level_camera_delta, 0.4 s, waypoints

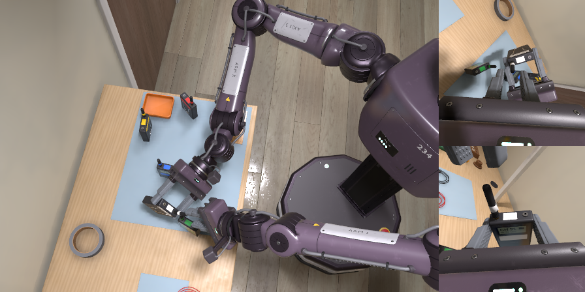R -141 1084 263, -67 23 -70, -61 -71 35, 65. L -62 1027 221, -66 70 28, -38 -64 67, 26. Camera 1302, 0 93 37, 100 0 0

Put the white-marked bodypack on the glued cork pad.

R532530575488510482490 L504496499500500500500
